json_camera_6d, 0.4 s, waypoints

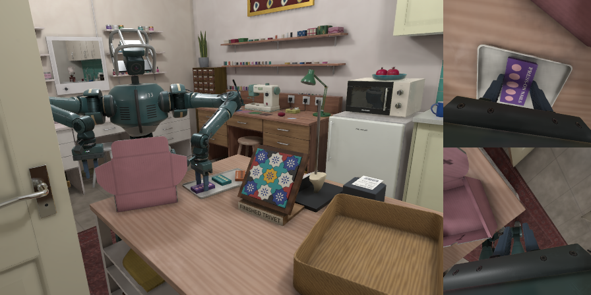R -525 110 1196, 3 95 29, -96 12 -26, 24. L -85 171 1305, 3 96 28, -56 -22 80, 53. Base. Camera 557, -4 -96 -29
{"right": {"position": [-0.525, 0.110, 1.196], "rotation": [0.285, 0.273, -0.919, -0.958, 0.116, -0.263], "gripper": 0.024}, "left": {"position": [-0.085, 0.171, 1.305], "rotation": [-0.830, 0.186, -0.527, -0.557, -0.217, 0.802], "gripper": 0.053}, "base": [0.000, 0.000, 0.000]}

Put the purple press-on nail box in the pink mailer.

{"right": {"position": [-0.525, 0.110, 1.196], "rotation": [0.285, 0.273, -0.919, -0.958, 0.116, -0.263], "gripper": 0.024}, "left": {"position": [-0.091, 0.115, 1.286], "rotation": [-0.794, 0.199, -0.575, -0.607, -0.205, 0.768], "gripper": 0.051}, "base": [0.000, 0.000, 0.000]}
